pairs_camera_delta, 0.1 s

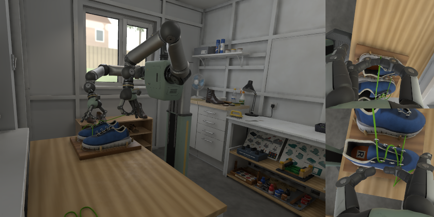R -411 69 1250, 36 90 -24, -70 9 -71, 16, tips 0 -18 129, 23 95 136, 0 16 130, -23 102 129. L -188 38 1039, 0 100 -7, -70 -5 -71, 0, tips 0 8 129, 23 -77 145, 0 -4 131, -23 -78 145. Base. Camera 1216, 5 -98 -17

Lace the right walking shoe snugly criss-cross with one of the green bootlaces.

R: position x=+0 y=+0 z=+0 grip=-1 thumb thumb_x=+0 thumb_y=+0 thumb_z=+0 index index_x=+0 index_y=+5 index_z=-4 middle middle_x=+0 middle_y=+0 middle_z=+0 ring ring_x=+0 ring_y=+0 ring_z=+0 | L: position x=+6 y=-1 z=-6 thumb thumb_x=+0 thumb_y=-9 thumb_z=-6 index index_x=+0 index_y=+0 index_z=+0 middle middle_x=+0 middle_y=+14 middle_z=-10 ring ring_x=+0 ring_y=+0 ring_z=+0 | base forward=+0 left=+0 turn_left=+0.0
